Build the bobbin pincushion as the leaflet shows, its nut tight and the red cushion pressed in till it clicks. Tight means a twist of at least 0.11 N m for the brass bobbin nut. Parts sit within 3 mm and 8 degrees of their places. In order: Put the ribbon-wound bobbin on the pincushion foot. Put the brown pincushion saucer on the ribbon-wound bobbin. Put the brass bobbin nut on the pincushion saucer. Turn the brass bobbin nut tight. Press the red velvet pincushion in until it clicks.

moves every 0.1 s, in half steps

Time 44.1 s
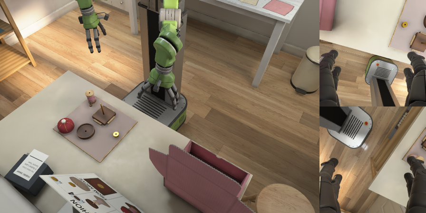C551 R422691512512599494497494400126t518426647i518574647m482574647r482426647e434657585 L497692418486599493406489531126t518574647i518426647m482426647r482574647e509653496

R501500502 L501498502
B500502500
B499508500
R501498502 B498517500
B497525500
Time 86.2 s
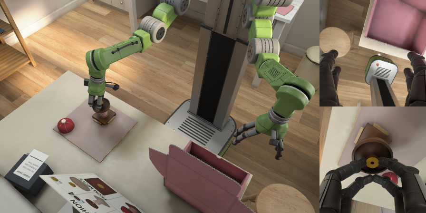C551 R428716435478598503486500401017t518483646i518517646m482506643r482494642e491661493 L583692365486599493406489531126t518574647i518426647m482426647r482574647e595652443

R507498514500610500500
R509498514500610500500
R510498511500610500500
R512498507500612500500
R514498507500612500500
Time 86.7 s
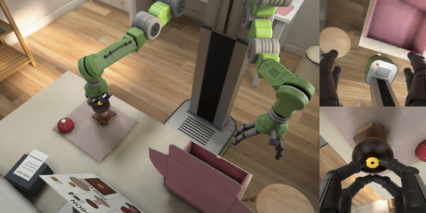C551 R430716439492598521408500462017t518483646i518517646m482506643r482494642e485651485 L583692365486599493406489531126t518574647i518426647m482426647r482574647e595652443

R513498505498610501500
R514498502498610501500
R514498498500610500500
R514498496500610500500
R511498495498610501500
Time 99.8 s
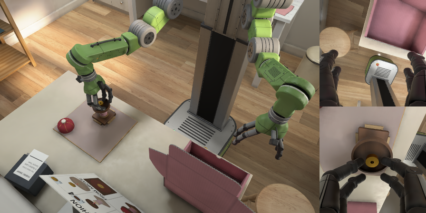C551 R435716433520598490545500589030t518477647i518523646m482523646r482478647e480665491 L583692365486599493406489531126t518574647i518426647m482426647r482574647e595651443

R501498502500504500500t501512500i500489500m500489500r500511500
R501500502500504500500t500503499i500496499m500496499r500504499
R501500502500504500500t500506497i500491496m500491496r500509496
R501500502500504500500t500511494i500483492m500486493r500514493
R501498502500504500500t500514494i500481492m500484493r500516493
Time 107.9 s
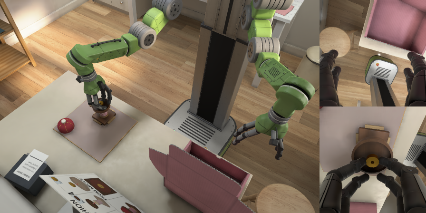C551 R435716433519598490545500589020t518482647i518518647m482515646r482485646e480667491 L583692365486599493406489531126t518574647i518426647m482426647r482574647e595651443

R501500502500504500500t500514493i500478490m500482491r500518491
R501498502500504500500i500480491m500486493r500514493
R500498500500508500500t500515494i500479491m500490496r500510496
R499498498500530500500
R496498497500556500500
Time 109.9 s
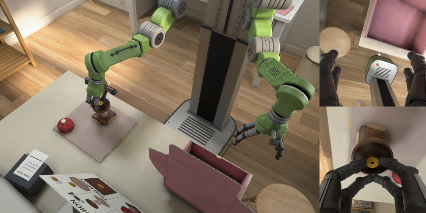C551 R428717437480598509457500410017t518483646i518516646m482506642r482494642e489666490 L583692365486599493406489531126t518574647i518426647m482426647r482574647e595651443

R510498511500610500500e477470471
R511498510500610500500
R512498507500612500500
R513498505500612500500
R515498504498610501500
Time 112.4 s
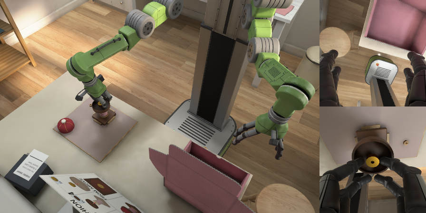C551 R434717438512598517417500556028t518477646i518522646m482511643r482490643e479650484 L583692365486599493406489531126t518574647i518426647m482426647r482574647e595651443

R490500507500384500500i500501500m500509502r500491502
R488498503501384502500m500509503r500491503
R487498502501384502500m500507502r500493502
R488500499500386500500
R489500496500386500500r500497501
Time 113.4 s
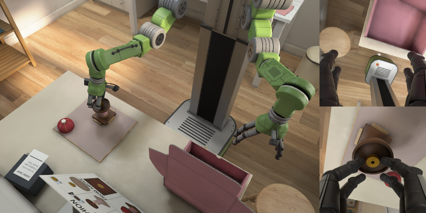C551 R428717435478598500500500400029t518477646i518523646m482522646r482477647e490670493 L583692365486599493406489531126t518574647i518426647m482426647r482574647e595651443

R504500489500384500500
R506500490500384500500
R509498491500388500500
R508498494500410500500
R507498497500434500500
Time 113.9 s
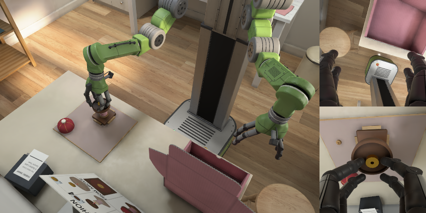C551 R430717431488598482584500446029t518477646i518523646m482522646r482477647e490673497 L583692365486599493406489531126t518574647i518426647m482426647r482574647e595651443

R504498500500464500500
hold
hold
R499498503498502501500t500502500i500498500m500498500r500503500
R498500501498504501500t500508500i500492500m500493500r500509500
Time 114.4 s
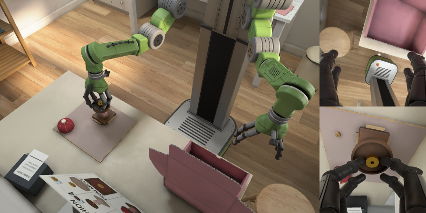C551 R430717431491598480592500460028t518478646i518522646m482522646r482478647e489673497 L583692365486599493406489531126t518574647i518426647m482426647r482574647e595651443

R498500501500504500500t500504500i500497500m500498500r500503500
R501500502500504500500t500508497i500487496m500488496r500513495
R501500502500504500500t500518492i500472487m500474488r500526487
R501498502500504500500t500528485i500460476m500463478r500537477
R501498502500504500500t500528485i500460476r500528482
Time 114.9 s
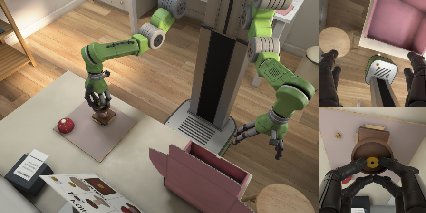C551 R430717431491598480590500457017t518484646i518516646m482506641r482495641e489673497 L583692365486599493406489531126t518574647i518426647m482426647r482574647e595651443

R499498503500508500500t500530484i500459475m500472482r500528482
R497498504500530500500t500529484
R495498504500558500500
R493498508500584500500
R493498512500602500500
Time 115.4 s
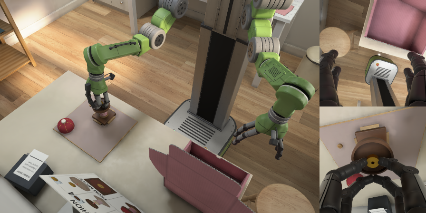C551 R429717432485598484572500431016t518484645i518517646m482506641r482496641e490672496 L583691365486599493406489531126t518574647i518426647m482426647r482574647e595651443

R495498513500608500500
R498498514500610500500e497490479 Le499498498
R501498515500610500500
R502498514500610500500
R504498514500612500500
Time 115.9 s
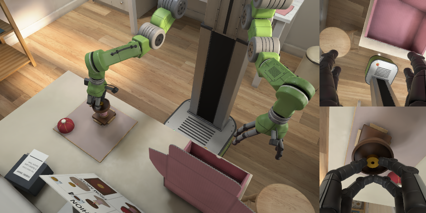C551 R428717436479598504479500402016t518484645i518516646m482506641r482496641e489668491 L583692365486599493406489531126t518574647i518426647m482426647r482574647e595651444

R508498512500612500500
R510498511500610500500
R511498508500608500500
R510498506500588500500
R507498506500564500500e483480488
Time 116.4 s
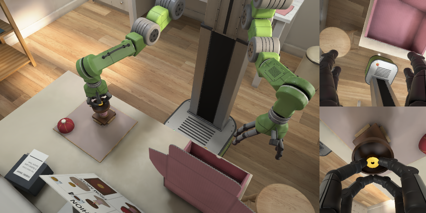C551 R430717438493598520406500465016t518484645i518516646m482506641r482496641e484658485 L583692365486599493406489531126t518574647i518426647m482426647r482574647e595651444

R504498503500534500500
R501498502500512500500
hold
hold
R502498504500508500500
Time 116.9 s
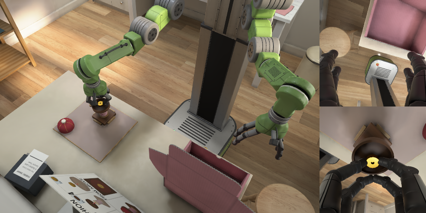C551 R431717439497598522401500487016t518484645i518516646m482506641r482496641e483657484 L583692365486599493406489531126t518574647i518426647m482426647r482574647e595651443

R504498503500518500500
R504498503498522501500
R503498501498522501500
R504498503500522500500
R503498501500520500500
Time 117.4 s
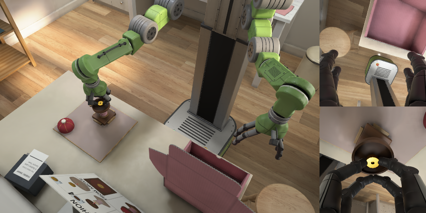C551 R432717439501598522400500505016t518484645i518516646m482506641r482496641e482655484 L583692365486599493406489531126t518574647i518426647m482426647r482574647e595651443

R503498501500520500500
R503498501500522500500
R503498501500522500500
R504498503500522500500
R504498503500522500500
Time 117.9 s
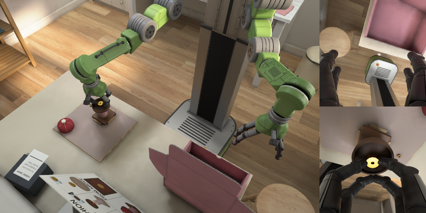C551 R433717439506598521403500525016t517484645i518516646m482506641r482496641e480653483 L583692365486599493406489531126t518574647i518426647m482426647r482574647e595651443

R503498501498522501500
R503498501498522501500
R503498501500522500500i499459475
R503498501500518500500i499459475
R503498501500512500500i499459475
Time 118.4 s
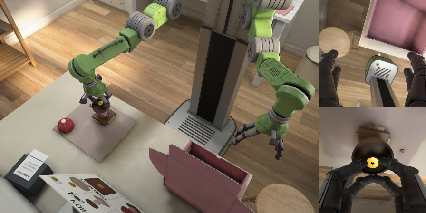C551 R433717438509598520409500542016t517484645i518516646m482506641r482496641e479651483 L583692365486599493406489531126t518574647i518426647m482426647r482574647e595651444

R501498502500508500500i498459475
R501498502500508500500t502529485i498459475
R501498502500508500500i498459475e497506499 Le499498498
R501498502500508500500i498459475e498504501
Rt501529484i498459475
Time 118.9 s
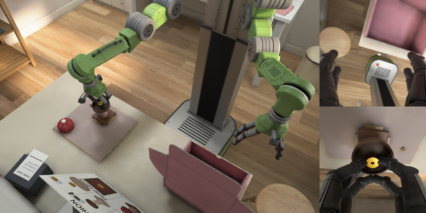C551 R433717438510598519412500548016t518484646i518516646m482506641r482496641e479651483 L583692365486599493406489531126t518574647i518426647m482426647r482574647e595650444

Ri498459475
R501498502500500500500i498460475
Ri498460475
Ri498460475
Ri498460475
Ri498460475
Rt501520491i498471486m500481489r500519489
Rt500505498i500493498m500495498r500505498
Rt500499500i500501500m500501500r500499500
Rt500499500i500501500m500501500
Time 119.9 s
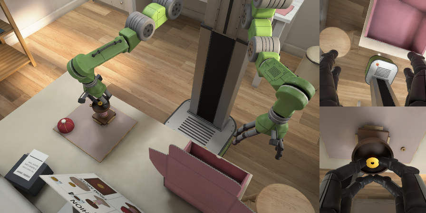C551 R433717438511598520412500548020t517482646i518518646m482508642r482494642e479651483 L583692365486599493406489531126t518574647i518426647m482426647r482574647e595650444

Rt500499500i500501500m500501500r500499500
Rt500499500i500502500m500501500r500498500
Rt500497500i500504500m500503500r500497500
Rt500496500
Rt501498500i500501500m500505501r500495501
Ri500501500m500508503r500491503
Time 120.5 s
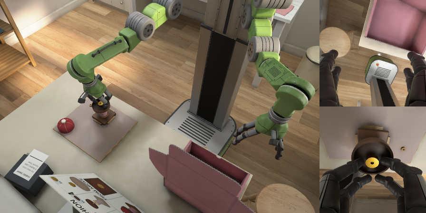C551 R433717438511597520412500548028t518477646i518522646m482512643r482489643e479651483 L583692365486599493406489531126t518574647i518426647m482426647r482574647e595650444

Rm500509503r500489503
Rm500508503r500491503
Rr500494502
Rm500503501
Rt500499500m500502500
R501494502t500496500i500504500m500505500r500495500
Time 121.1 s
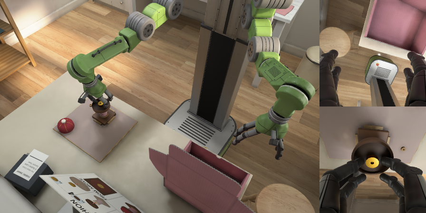C551 R433717438511597520412500548029t518477646i518522646m482522646r482478646e479651483 L583692365486599493406489531126t518574647i518426647m482426647r482574647e595650444

R502478504t500490500i500510500m500510500r500490500
R496462500496500502500t500486500i500515500m500515500r500485500
R479452492486502509500t500484500i500517500m500517500r500483500
R462454485478504515500t500483500i500518500m500518500r500482500
R454472482475504518500t500486500i500515500m500515500r500485500
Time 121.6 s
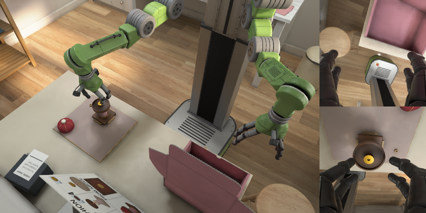C551 R429708436505599510413499550069t518457647i518542647m482542647r482458647e479649485 L583692365486599493406489531126t518574647i518426647m482426647r482574647e595650444

R451488481474504519500r500490500
R456498481472506520500
R459500484470506521500
R460502486470504521500
R463504487470504521500
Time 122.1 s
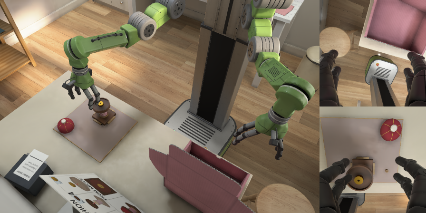C551 R416707430488598485416498554086t518449647i518551647m482551647r482449647e480656491 L583692365486599493406489531126t518574647i518426647m482426647r482574647e595650444

R465506488471504523500
R465508488471506523500
R465508486470506521500
R465512488470504521500
R465514488470504521500
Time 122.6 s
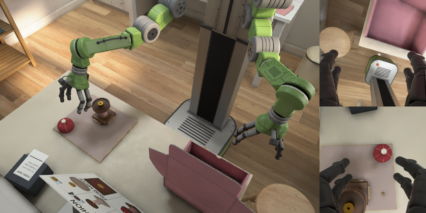C551 R407708425471588463419497558086t518449647i518551647m482551647r482449647e484665498 L583692365486599493406489531126t518574647i518426647m482426647r482574647e595650444

R465516488471506523500
R465518488471506523500
R465522488470504521500
R467524487472504520500
R469526490475504518500
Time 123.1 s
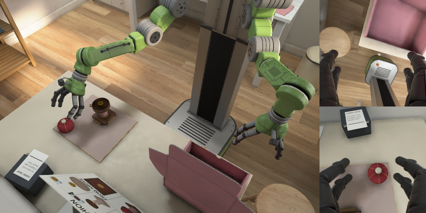C551 R395713420453567442422499563086t518449647i518551647m482551647r482449647e487673502 L583692365486599493406489531126t518574647i518426647m482426647r482574647e595650444

R474528492481504516500
R479528492484504512500
R487524495486502509500
R493518499492500506500
R498510501495500504500
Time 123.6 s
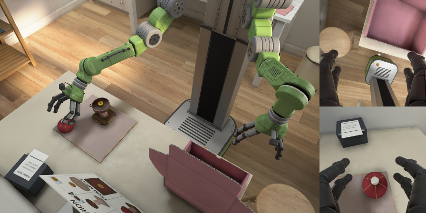C551 R390719418446554435423500564086t518449647i518551647m482551647r482449647e486675503 L582692365486599493406489531126t518574647i518426647m482426647r482574647e595650444

hold
hold
hold
hold
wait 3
R499524503
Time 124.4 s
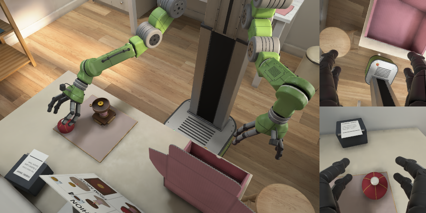C551 R390720418445553435423500564086t518449647i518551647m482551647r482449647e486676503 L583692365486599493406489531126t518574647i518426647m482426647r482574647e595650444

R495548504
R495552504
R499544503
R502532504
R502520504
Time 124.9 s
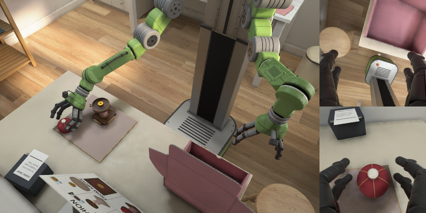C551 R389732418445553435423500564086t518449647i518551647m482551647r482449647e484676502 L582692365486599493406489531126t518574647i518426647m482426647r482574647e595650444

R501508502
hold
hold
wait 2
Rt500508500i500494500m500494500r500505500
Rt500514500i500489500m500489500r500511500
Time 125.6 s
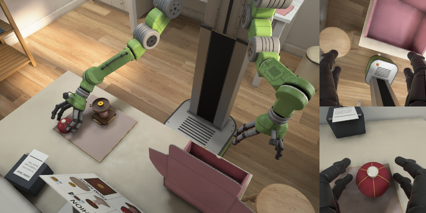C551 R389733418445553435423500564079t518453647i518548647m482548647r482451647e483676501 L583692365486599493406489531126t518574647i518426647m482426647r482574647e595650444

Ri500488500m500488500r500512500
Ri500488500m500488500r500512500
Rt500503500i500495500m500495500r500505500
Rt500504500i500495500m500501500r500499500
Ri500495499m500494499r500506499
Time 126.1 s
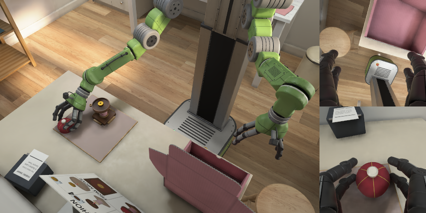C551 R389733418445553435423500564056t518464647i518536647m482541647r482458647e483676501 L583692365486599493406489531126t518574647i518426647m482426647r482574647e595650444

Rt500514497i500478495m500476495r500524495
Rt500526492i500462486m500457487r500543487
Rt500527490i500462483m500452482r500548482
R501492502t500488503i500518505m500494500r500507500
R501482502i500533511m500493500r500508500
